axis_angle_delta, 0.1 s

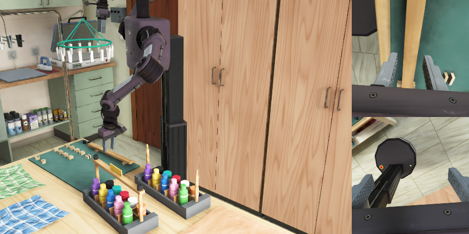R 223 -284 565, 12 6 -99, 2 -100 -6, 110. L 326 241 51, 8 -16 -98, 89 45 0, 37. Base. Camera 636 1920 827, -35 -87 -34, -93 37 0

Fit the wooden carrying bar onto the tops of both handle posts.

right position: 0.0 0.0 0.0; rotation: -1.00 -0.07 -0.01 0.1
left position: 0.0 0.0 -1.3
base: 0.0 0.0 0.0
